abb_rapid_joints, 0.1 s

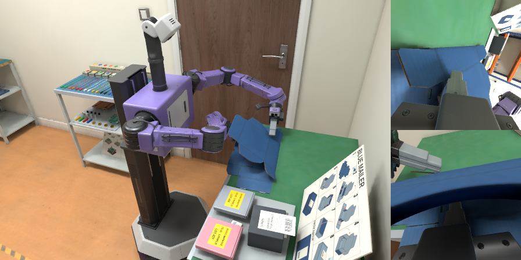R joints 86 -13 70 99 -114 -118 155, 424 162 801, 87 9 -48, 10 -100 -1, 0. L joints 62 68 110 98 -29 -70 36, 518 201 840, 9 -82 -56, 6 -56 83, 0. Torso joints 623. Base. Camera 674 -981 1641, -36 75 -55, 92 39 -7
T_ROB_R: MoveAbsJ [86.4,-12.6,69.5,99.4,-114.1,-118.3,155.4], vmax, fine, tool0;
T_ROB_R: g_MoveTo 0.0;
T_ROB_L: MoveAbsJ [62.2,68.1,110.3,97.7,-28.8,-69.9,36.2], vmax, fine, tool0;
T_ROB_L: g_MoveTo 0.0;
Set_torso [622.9];
Set_base [0.0,0.0,0.0];

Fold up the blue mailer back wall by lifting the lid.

T_ROB_R: MoveAbsJ [86.1,-12.5,69.3,98.8,-114.0,-116.3,154.1], vmax, fine, tool0;
T_ROB_L: MoveAbsJ [65.7,61.3,110.2,86.6,-25.7,-76.4,36.8], vmax, fine, tool0;
Set_torso [621.9];
Set_base [-0.1,0.0,0.0];
